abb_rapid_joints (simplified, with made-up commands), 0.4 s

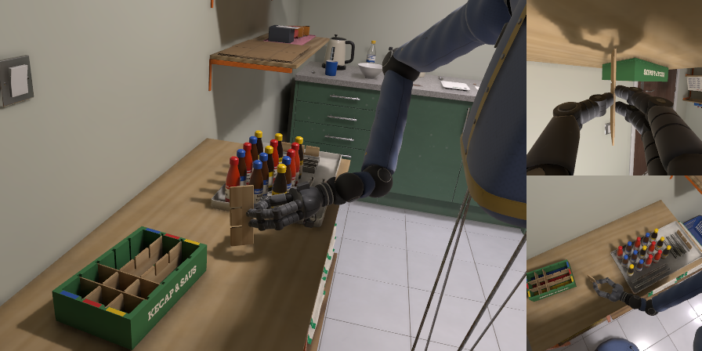R joints 50 55 -121 119 53 -15 -44, 601 -122 106, 78 59 -22, -59 80 3, 0, tips 0 -11 176, 15 9 178, -15 10 178. Torso joints 921. Base. Camera 288 879 663, 26 -88 -39, -95 -31 7
MoveAbsJ [49.6,54.8,-120.7,118.8,53.0,-15.1,-44.3], v10, fine, tool0;
g_MoveTo 0.0;
Set_thumb [0.0,-10.8,176.0];
Set_index [15.2,8.9,177.6];
Set_middle [-15.2,9.5,178.2];
Set_torso [921.2];
Set_base [0.0,0.0,0.0];

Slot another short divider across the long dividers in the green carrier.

MoveAbsJ [59.4,54.6,-119.3,127.4,36.8,-37.1,-30.8], v150, fine, tool0;
g_MoveTo 0.1;
Set_thumb [0.0,15.7,161.5];
Set_index [15.2,-11.0,166.9];
Set_middle [-15.2,-12.1,168.0];
Set_torso [922.1];
